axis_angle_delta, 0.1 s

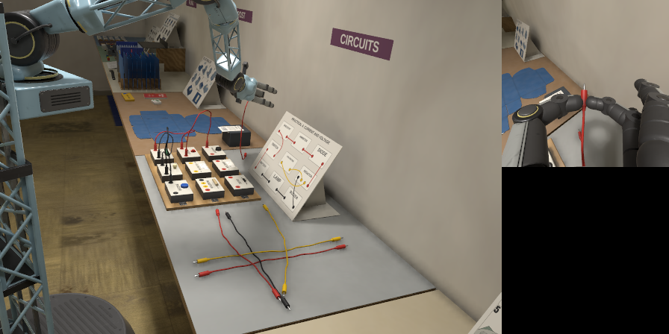R 937 -70 298, 86 32 -39, 34 -94 -1, 4, tips 0 -16 158, 30 95 176, 0 11 161, -30 95 176. Base. Camera -431 -1201 712, 72 58 -39, 65 -76 8

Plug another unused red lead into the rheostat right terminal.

position: -1.6 0.3 -3.0; rotation: -0.36 0.89 0.27 16.6; gripper: 0.0; thumb: 0.0 1.7 -1.1; index: 0.0 -0.1 0.0; middle: 0.0 -2.6 -1.9; ring: 0.0 -0.1 0.0
base: 0.0 0.0 0.0
